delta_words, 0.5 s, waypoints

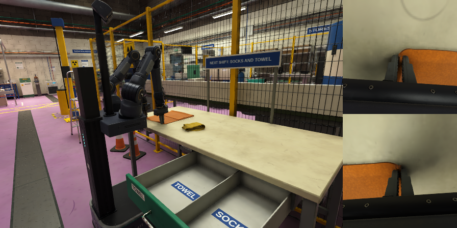R -92 415 1410, 6 100 5, -77 8 -63, 4. L -254 415 1600, 6 100 4, 77 -7 63, 8. Base. Camera 1249, -1 24 97, 100 5 0

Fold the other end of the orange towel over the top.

R right 1 down 3 tipaway 0 close 4 L down 2 away 1 tipaway 0 close 5 B500500500
